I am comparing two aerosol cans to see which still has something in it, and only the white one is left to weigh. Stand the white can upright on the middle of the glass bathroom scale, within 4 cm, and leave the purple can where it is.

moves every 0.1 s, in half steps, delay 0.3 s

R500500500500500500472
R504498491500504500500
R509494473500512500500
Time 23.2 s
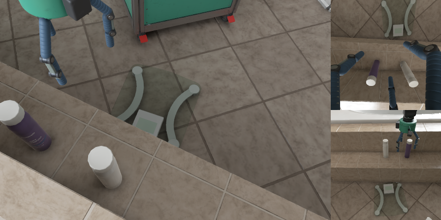C563 R464610332500600500594500534128e482424390

R517490452500522500500
R520490438500532500500
R520490435500538500500
R519490440497538499500
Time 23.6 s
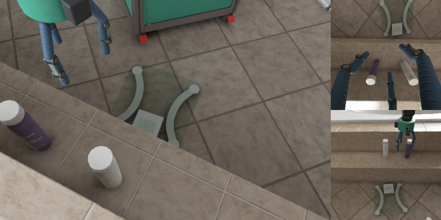C563 R466610327500600500596500526100e484425389

R518490443497538499500
R518490446497540499500
R516494447500540500500
R516490450497538499500
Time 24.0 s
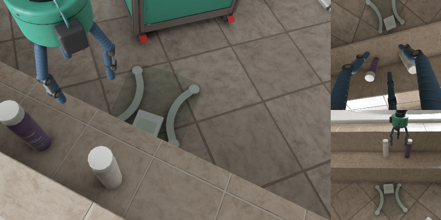C563 R470607315500600500600500499100e488429386

R517494449497538499500
R518494446497540499500
R518496443500540500500
R520498442500538500500
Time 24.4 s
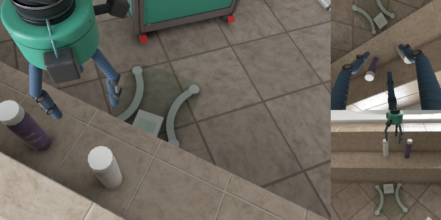C563 R473606304500600499596500471100e491434384

R520502435497538499500
R522512427497536499500
R519524440497526499500
R513532461498512501500
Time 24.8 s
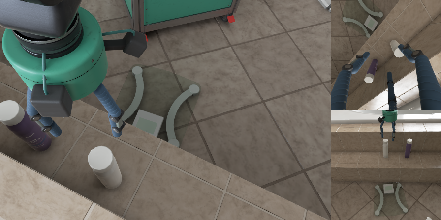C563 R477606292500600499584500446100e495442382

R504524481
hold
hold
hold
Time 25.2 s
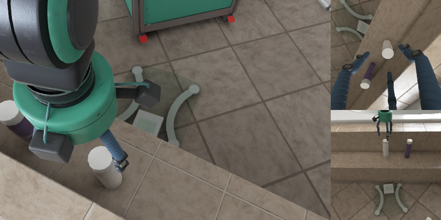C563 R480611283499600499577500436100e497456381

R500502500
R500514500
R501530497
R501550497
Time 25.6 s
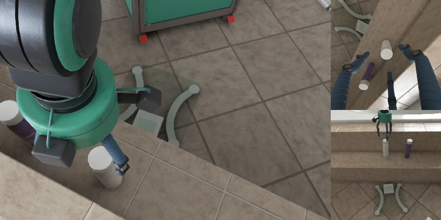C563 R480611282499600498577499436100e497456381

R502564496
R501574497
R501574497497500499500
R499564498
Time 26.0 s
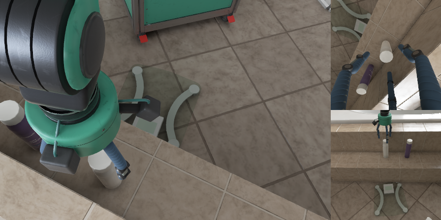C563 R481621282500600499577500436100e498467381

R500550500
R499536498
R500526500
R500516500
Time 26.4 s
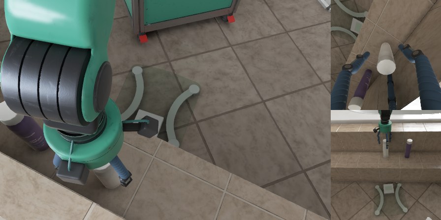C563 R481634282500600499577499436100e498483383

hold
hold
R500500500500500500460
R500500500500500500460
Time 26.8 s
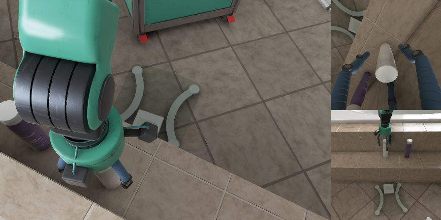C563 R481638281500600498577499436100e498487384

R500500500500500500460
hold
hold
R501500502500500500460
R500498500500500500460
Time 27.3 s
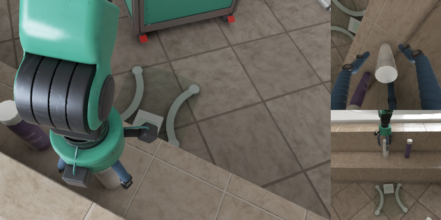C563 R481638281500600498577499436095e498487384

R500498500500500500460
R500498500500500500460
R500498500500500500490
R500496500500500500490
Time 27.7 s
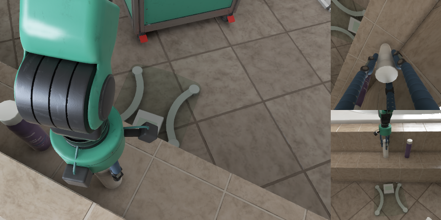C563 R481638281500600498577499436048e498487384

R500482500500500500490
R500462500
R503438505
R506426513
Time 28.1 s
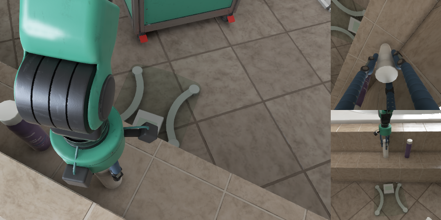C563 R481638282500600498577499436048e498486384

R507438522
R508458523
R507484519
hold
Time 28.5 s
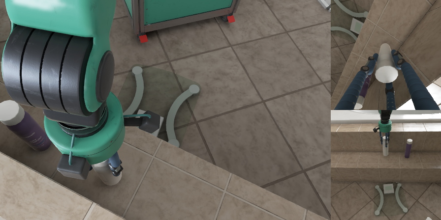C563 R481626283500600497577498436048e498467381

hold
hold
R505496518500498500500
R513496539
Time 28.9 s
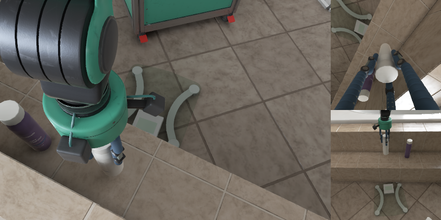C563 R482623286500600498577499436048e498463381

R524496568
R531496587
R536496605502498499500
R537496611502496499500
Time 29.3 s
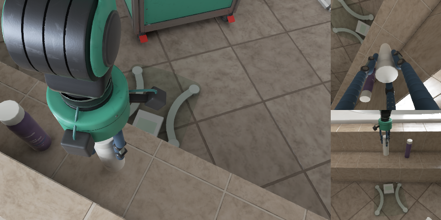C563 R484623291500600497577498437048e499455381

R539500613
R539504613504496500500
R537510611
R536520610503496501500
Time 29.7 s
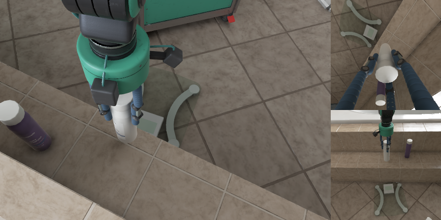C563 R491623313500600497579498438048e502439383

R537534607502496499500
R537546602
R532562591502498499500
R526576583502496499500
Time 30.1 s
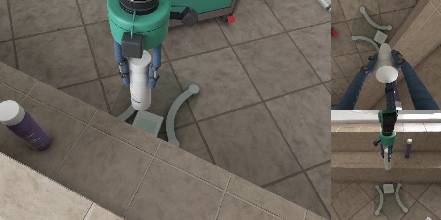C563 R499626335500600498580499440048e505434385

R522590569
R519598556500498500500
R516606540e510598479
R510610527500498500500
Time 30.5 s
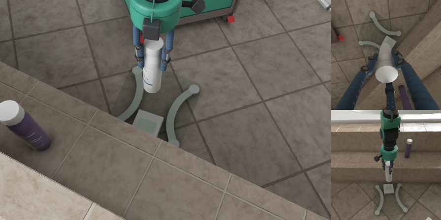C563 R505640354501600499581499442048e508444384

R505618516
R503618512
R501596502
R500576500
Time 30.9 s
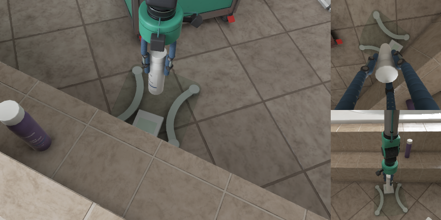C563 R508662361500600500582499443048e509465382

R499556498
R499538498
R500520500
hold
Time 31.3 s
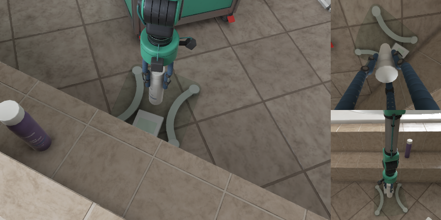C563 R508682362501600499582499443048e509483384

hold
hold
R500498500
R500502500498500501500
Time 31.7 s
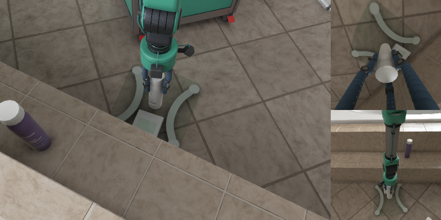C563 R508686362500600499582499443048e509486385

R500506500
R501510502
R500510500
R500510500
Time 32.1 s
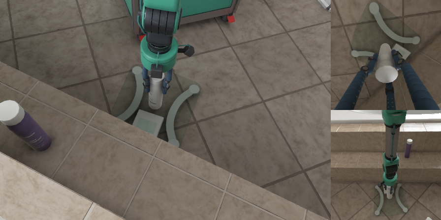C563 R508687362500600498582499443048e510487385

R499510498
R500498500
hold
hold
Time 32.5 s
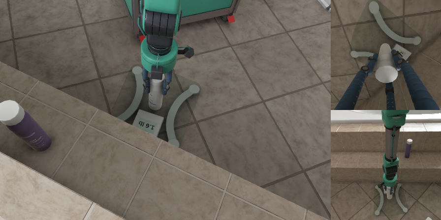C563 R508688362500600499582499443048e510488385

hold
hold
hold
R499500498500500500534
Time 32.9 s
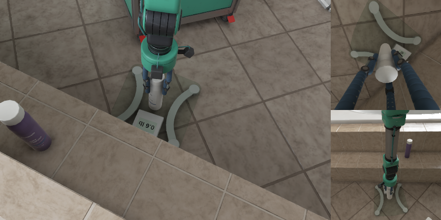C563 R508688362500600498582499443048e510488385

hold
hold
hold
hold
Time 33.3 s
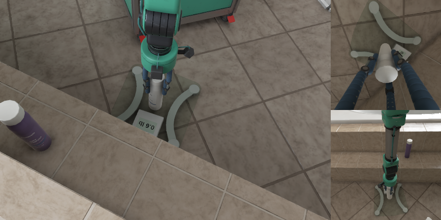C563 R508688362500600498582499443049e510488385

hold
R501490502
R501476502
R500452500
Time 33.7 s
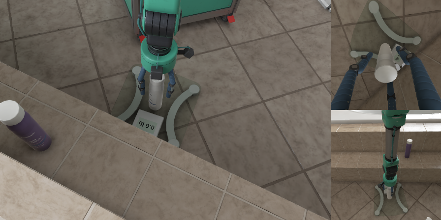C563 R508688362500600498582499443082e510488385

R500432500
R499416498
R500406500
R499406503
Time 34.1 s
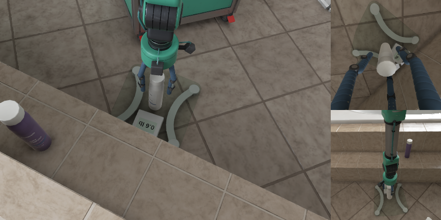C563 R508680362500600498582499443082e510479384

R500412500
R501428502
R501446502
R499468503
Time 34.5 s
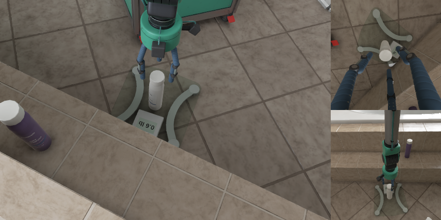C563 R508661362500600497582498443082e509460382

R498486501
hold
hold
hold
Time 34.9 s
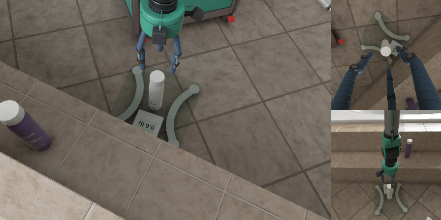C563 R508653362500600498582499443082e509453383

hold
hold
hold
hold
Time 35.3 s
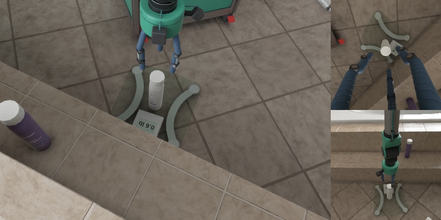C563 R508653362500600498582499443082e509453383

hold
hold
hold
hold
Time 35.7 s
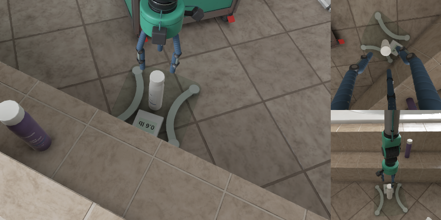C563 R508653362500600498582499443082e509453383

done
